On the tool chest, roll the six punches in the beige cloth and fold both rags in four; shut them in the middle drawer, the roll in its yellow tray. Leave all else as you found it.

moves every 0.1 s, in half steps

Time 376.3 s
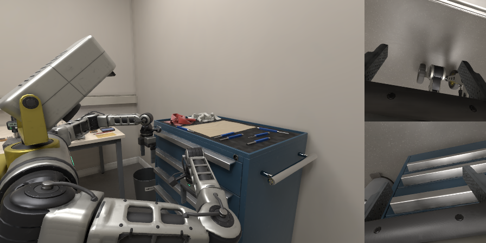C511 R511616394500600500439500579110e515570322 L453597469500600500561500421110e381546471

hold
R500498500 L500498500
R500490500e500490500 L500490500e500490500
R500480500e500480500 L500480500e500480500
R500472500e500472500 L500472500e500472500
R500466500e500466500 L500466500e500466500
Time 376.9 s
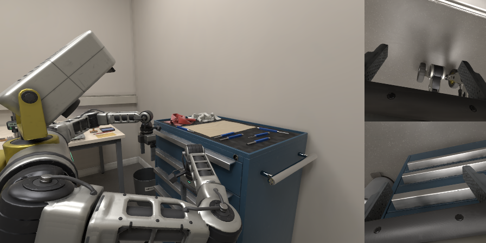C511 R511612394500600500439500579110e516566322 L453593469500600500561500421110e381543471

R500458500e500458500 L500458500e500460500
R500450500e500454500 L500450500e500454500
R500448500e501452501 L500448500e500452500
R500454500e501456501 L500454500e500458500
R500460500e500460500 L500460500e500462500
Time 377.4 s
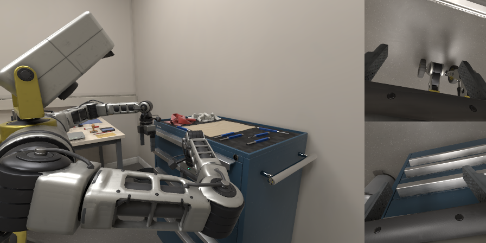C511 R511599394500600500439500579110e516554322 L453580469500600500561500421110e381531471

R500460500e500460500 L500460500e500460500
R500462500e500462500 L500462500e500460500
R500464500e500464500 L500464500e500462500
R500464500e500464500 L500464500e500464500
R500462500e500462500 L500462500e500464500
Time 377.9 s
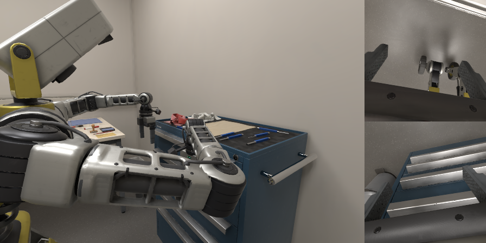C511 R511589394500600500439500579110e516544322 L453570469500600500561500421110e381520471

R500462500e500462500 L500462500e500462500
R500462500e500462500 L500464500e500462500
R500464500e500464500 L500464500e500462500
R500464500e500464500 L500462500e500464500
R500466500e500464500 L500464500e500464500
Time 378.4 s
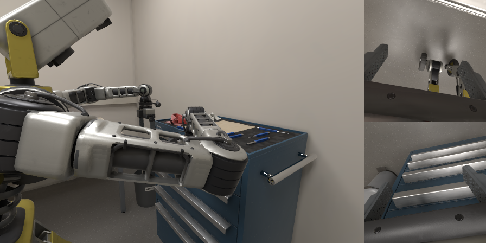C511 R511579394500600500439500579110e516534322 L453560469500600500561500421110e381510471

R500466500e500464500 L500466500e500464500
R500466500e500464500 L500466500e500464500
R500464500e500464500 L500464500e500464500
R500462500e500464500 L500462500e500464500
R500464500e500464500 L500464500e500464500
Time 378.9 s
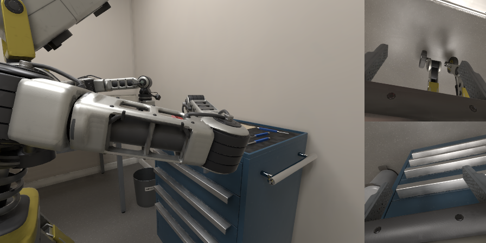C511 R511569394500600500439500579110e516524322 L453550469500600500561500421110e381500471

R500464500e500464500 L500464500e500464500
R500464500e500464500 L500464500e500464500
R500464500e500464500 L500466500e500464500
R500466500e500464500 L500466500e500464500
R500466500e500464500 L500464500e500464500
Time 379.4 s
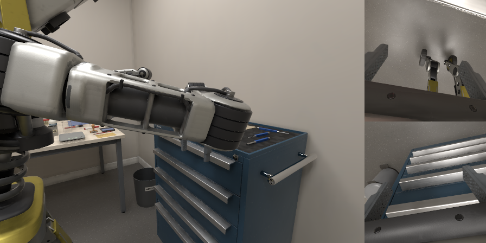C511 R511559394500600500439500579110e516514322 L453540469500600500561500421110e381491471

R500464500e500464500 L500464500e500464500
R500466500e500466500 L500466500e500466500
R500472500e499470499 L500472500e500470500
R500482500e499476499 L500482500e500474500
R500492500 L500492500
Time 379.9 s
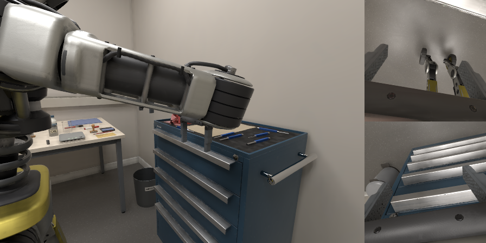C511 R511551394500600500439500579110e516505322 L453532469500600500561500421110e381482471

R500498500
hold
hold
hold
R506490492500514500460 L493496490500486500460
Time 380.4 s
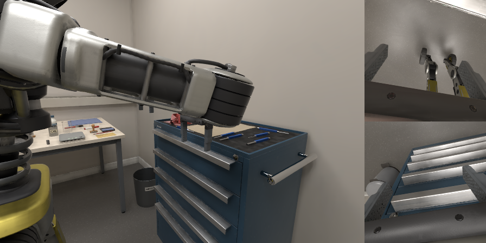C511 R511551394500600500439500579110e516505322 L453532469500600500561500421110e381481471

R513480482500530500460 L487492480500470500460
R516474477500534500460 L484490477500466500460
R514474476500534500470 L485490475500466500464
R515476478500534500500 L485490478500466500500
R515476478500534500500 L485490478500466500500
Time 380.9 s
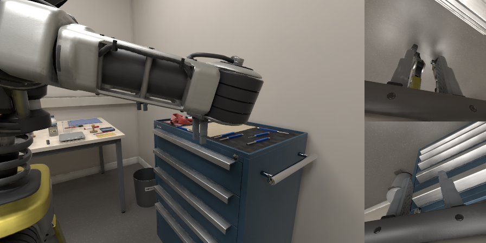C511 R514545388500600500466500594040e517503317 L449530463500600500582500442035e378481471

R515476478500534500500e505482479 L485490475500466500500
R515478478500536500500e507472478 L485490475500466500500
R515478478500536500500 L484492477499464501500
R515476478500534500500 L484492477499464501500
R516474479500534500500 L484490477500466500500
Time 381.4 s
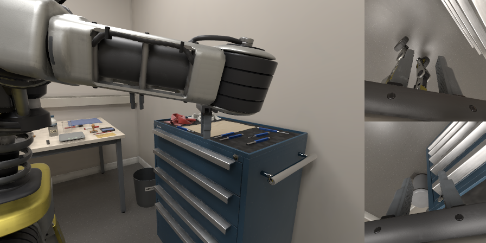C511 R519539382500600500498500600040e518498311 L445527457500600500596500472035e375480471

R515476478500534500500e504478480 L484490477500466500500
R515478478499534501500e504472477 L484490477500466500500
R515476478499534501500e502478479 L487490477500466500500
R515476478500534500500e501486480 L487492477500466500500
R515476478500534500500e501486480 L485492475500466500500
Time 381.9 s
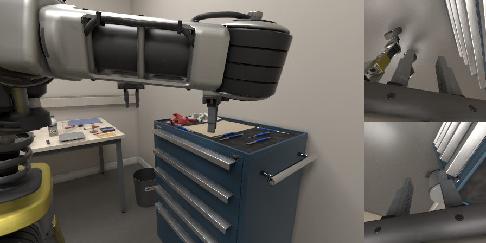C511 R523532376500600500530500595040e519493306 L441525451500600501600500504035e372478471

R515476478500534500500e501480477 L484490477499466499500
R515476478500534500500e501472480 L484490477499466499500
R516476479500534500500 L484492477499466501500
R515476478500534500500 L484492477499466501500
R515478478500534500500 L487490477500466500500
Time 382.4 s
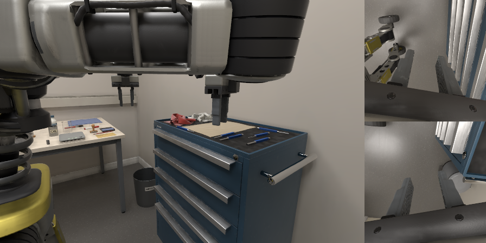C511 R527526370500600500559500581040e519488300 L437522444500600500593500536035e370478470

R514476479500534500500 L485490478500466500500
R515476478500534500500e498480483 L484492477500464500500e499498499
R515478481500532500500e498472483 L485492478500468500500e494486497
R509488486500520500500 L492496486500480500500e496488498
R503496494
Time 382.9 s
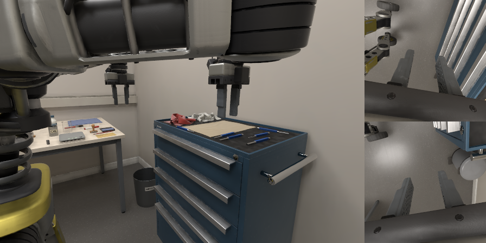C511 R530520365500600501579500561040e518483296 L433520439501600500580499561035e369475470

L500500500
hold
B500500501
B504500507
B510500519
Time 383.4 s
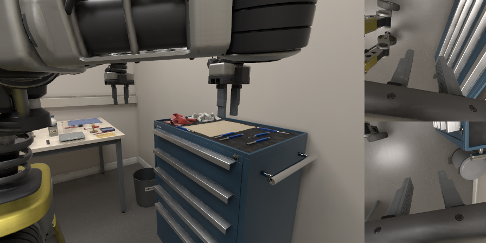C511 R530520366500600501579499562040e519483297 L433520439500600500579499561035e368475470

B518501534
R501502504 L500502503 B525501547
R499500506 B530501558
L498500501 B534502566
B537503571
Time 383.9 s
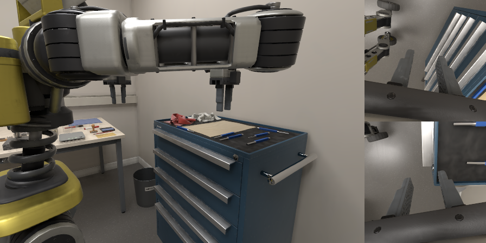C511 R534520399500600501566500575040e536483329 L425520452500600500566499575035e356476471

R499500503 B539503573
B538502573
B536502570
B533502564
B529502555
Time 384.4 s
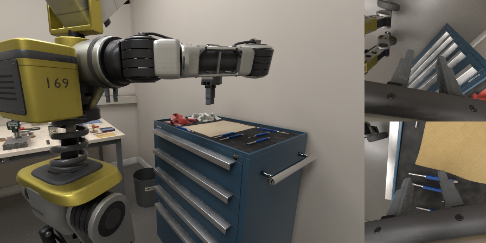C511 R529520447500600500544500590040e549483380 L410520469500600500544500590035e338476469

B523501544
B516501532
R501498496 B509500518
R501498496 L502500498 B503500504
R503500495 B502500495
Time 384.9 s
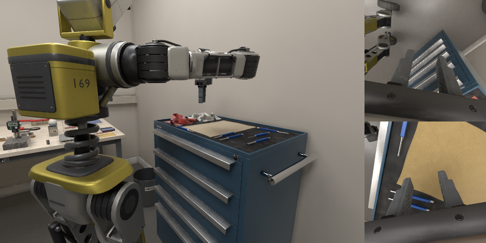C511 R524520465500600500534500594040e551483400 L403520475500600500535500594035e332476467

L502500500 B503500492
L500500502
B501500498
B501500498
B502500496
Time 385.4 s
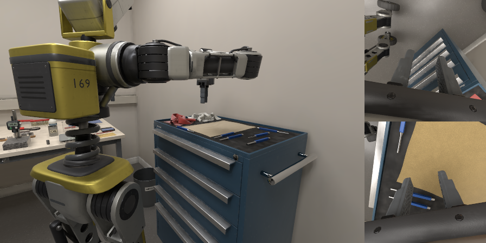C511 R526520463500600501536500593040e552483398 L405520476500600500537500593035e334475470

B503500495
B504500493
B505500491
B506500489
B506500488
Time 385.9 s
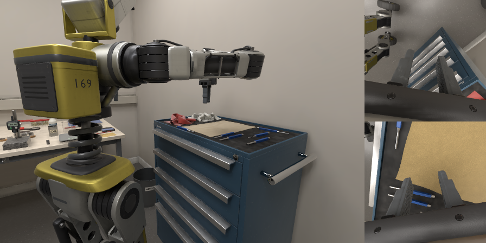C511 R530520462500600501539500592040e553483396 L409520479500600500539500592035e337475474

B506500487
B507500486
B508500485
B508500484
B508500483
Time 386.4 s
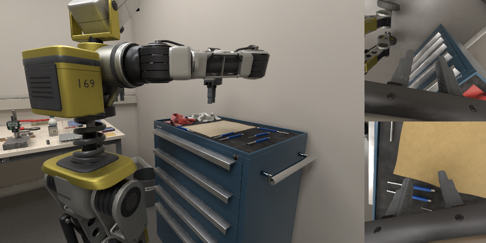C511 R535520460500600500544500590040e555483393 L416520483500600500544500590035e344475483

B508499483
B509499483
B509500483
B509500482
B509500482
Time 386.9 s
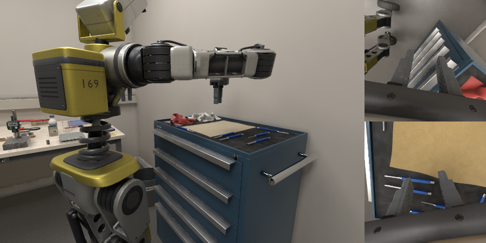C511 R543520457500600500550500587040e558483389 L424520488500600500550500587035e353475492

B508500483
B508500484
B508500484
B508500485
B507500486
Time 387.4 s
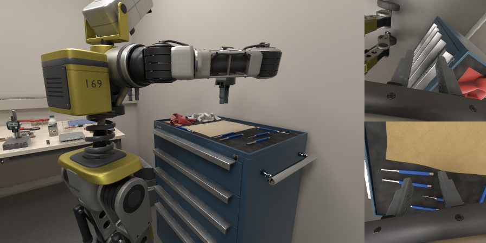C511 R549520454500600501555500584040e560483385 L433520492500600500555500583035e362475501

B506500487
B506500489
B505500490
B504500491
B503500493
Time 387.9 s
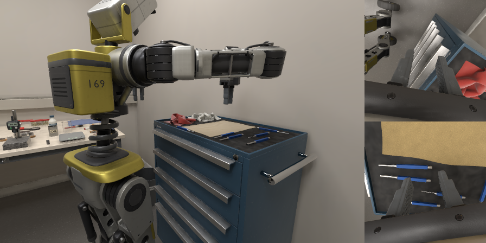C511 R553520452500600500558500581040e561483382 L439520494500600500559500581035e368475506

B503500495
B502500496
hold
hold
B501500499
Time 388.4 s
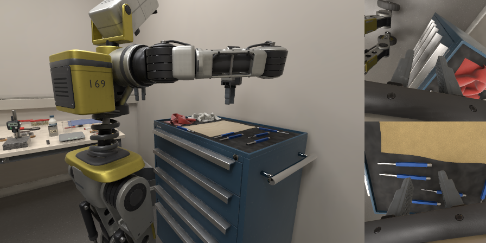C511 R554520451500600500559500580040e561483381 L440520495500600500560500580035e370475507

hold
B501500498
B501500498
B501500497
B502500496
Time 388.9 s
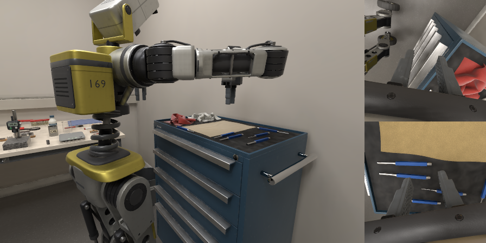C511 R555520450500600500560500580040e562483380 L441520495500600500560500580035e371475508

B502500496
B502500496
B503500495
B503500494
B503500494
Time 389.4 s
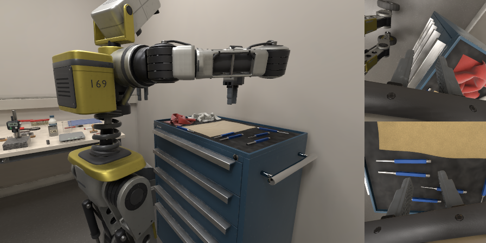C511 R557520449500600500561500579040e562483379 L444520496500600500562500579035e374475511

B503500494
B503500493
B504500493
B504500492
B504500492
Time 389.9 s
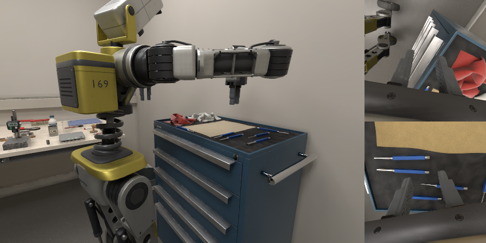C511 R559520448500600500564500577040e563483377 L448520498500600500564500577035e378475514

B504500492
B504500492
B495498509
B490496522
B491497519
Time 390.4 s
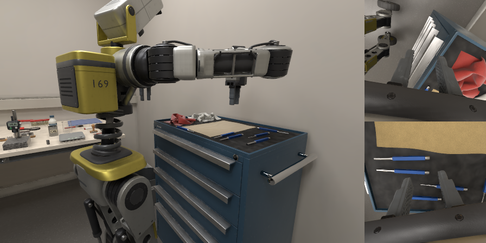C511 R558521448500600500562500578040e562483378 L446520497500600500563500578035e376475511

hold
hold
hold
hold
hold
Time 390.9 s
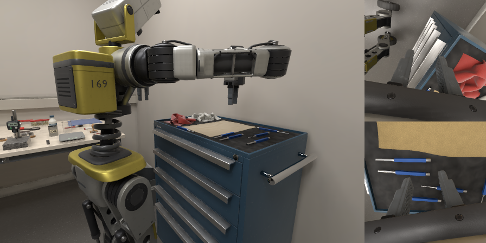C511 R557520449500600500561500579040e562483379 L444520496500600500562500579035e374475510

hold
hold
hold
hold
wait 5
B500500501
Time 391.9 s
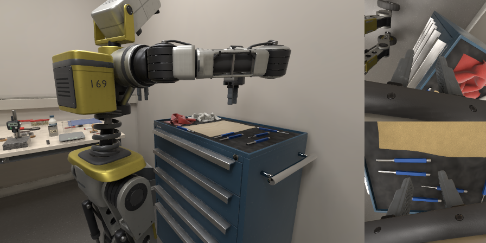C511 R557520449500600500561500579040e562483379 L444520496500600500562500579035e374475510

B498500504
B496500507
B495500509
B497500507
R510504502500502500486 L511504494500502500482 B502500497
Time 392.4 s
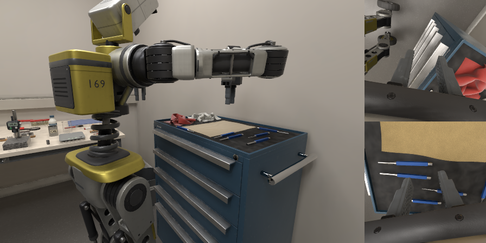C511 R554520450500600501560499580040e562483380 L441520494500600500560499580035e370475507

R535516507502504499500 L539516484500506500500
R559526510503506496500 L565526473500508500500
R563528512504506495500 L569526468500508500500
R558524517504506495500 L562524467500508500500
R558528517504506495500 L563528469500508500500
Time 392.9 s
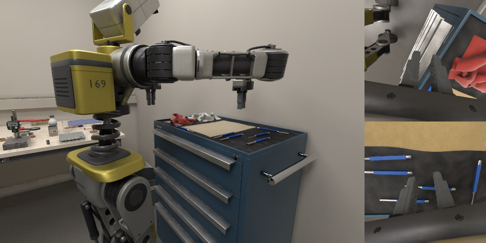C511 R570527453503600503565496576026e562485380 L458527487500600500567500575017e389475513

R562528515504506495500 L567528469500508500500
R563526512503506494500 L568526467499508498500e581502500
R561526513503506494500 L566526467499508498500e577500496
R559528514504506495500 L565526468499508498500
R562526515504508495500 L566528467500510500500
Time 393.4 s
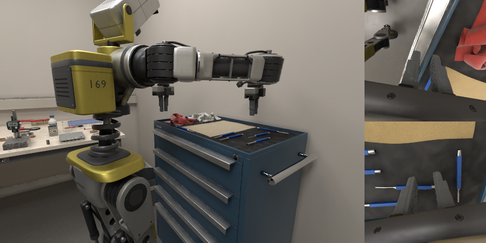C511 R587534457507600506569491572026e561488384 L477534479500600500572500569017e411477513

R562526515506508495500 L567526469500510500500
R561526513506506495500 L567526469500508500500
R561526513504506495500 L565526468501508497500
R562526515503506494500 L566526467501508497500
R562526515503506494500 L566528470500508500500
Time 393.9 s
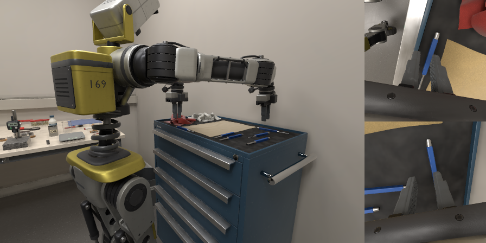C511 R604541460512599509573485567026e559490393 L495541470500600500577500563017e431481507

R551522512504506495500 L556522473500508500500
R526512507 L530512484
hold
hold
hold
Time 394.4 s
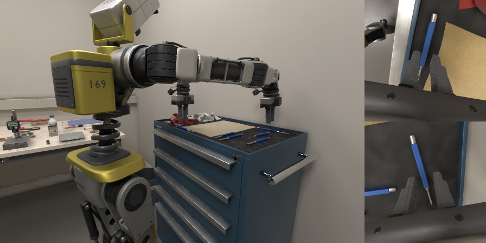C511 R609544461514598511574483565026e558491398 L500544467500600500579500561017e438483503

R502528499 L500514500
R502554499500498500500 L502528499
R500554500 L501536497
R500534500 L501534497
R499516498 L499532498
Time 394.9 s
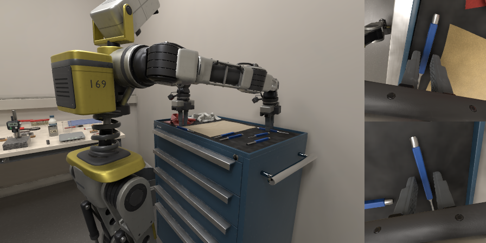C511 R609554461514598511573483566026e557495399 L501551467500600500579500561017e439486503

L500528500
L500516500
hold
hold
hold
R500500500500500500474 L500500500500500500483
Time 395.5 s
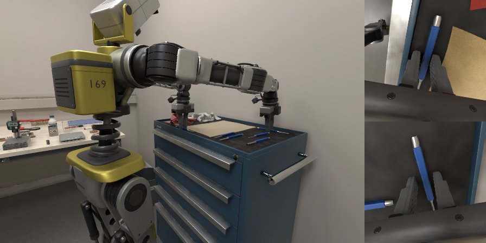C511 R609554461514598511573483566026e557495399 L500554467500600500579500561017e439488503

hold
hold
hold
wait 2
R500484500 L504472500
R497470499 L512448501
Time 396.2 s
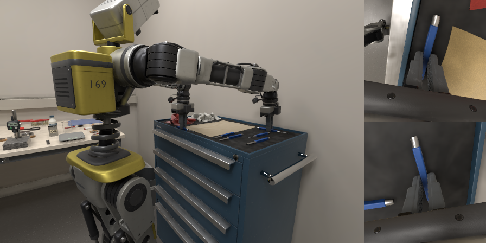C511 R609553461513598511573483566009e557495398 L501552467500600500579500561009e439487503

R495462498 L532456501
R490464498 L551480503500502500500
R478474496497502504500 L564490505500504500500
R462488493495504507500 L564494505500504500500
R456492494495504507500 L562504506499504498500
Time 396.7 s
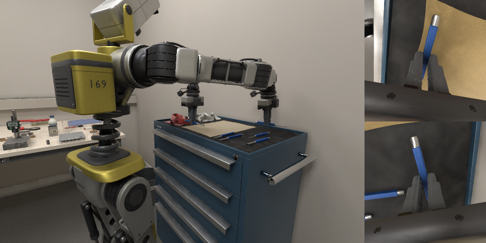C511 R604546460512599509575485565009e559492394 L514546468499600500580501559009e448485496

R456492494495504507500 L562514510501504497500
R453492493493506508500 L563518512502504499500
R455494492493506508500 L558520512
R455494492496504509500 L536524508
R454492495496504509500 L513528502501502497500
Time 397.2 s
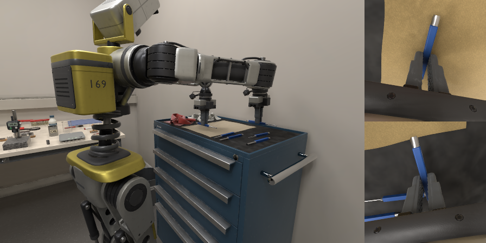C511 R592544458505600504578494562009e560492390 L529550470499600500582501557009e459489485

R454492495495506507500 L500522500
R457492495495504507500 L499512503
R473496496
R492500497499502503500 L500502500
R499500498
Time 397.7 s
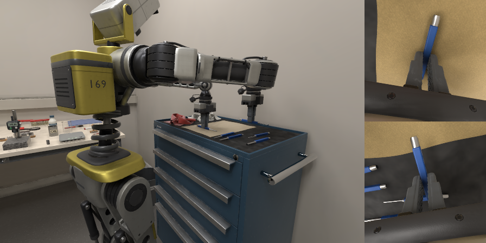C511 R583543457500600500580500560009e560492389 L529554471500600500582500557009e458490485

hold
L499500498500500500510
L500500500500500500507
L500494500
L500466500
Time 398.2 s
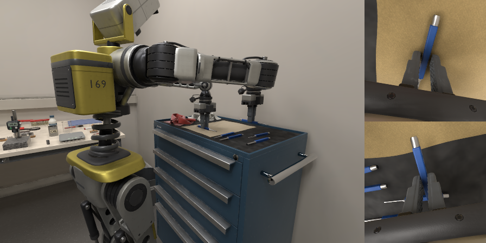C511 R583543457500600500580500559009e560492389 L529554470500600500582500557016e459490485

L493436504
L466436518
L437454531
L422464541
L420464542
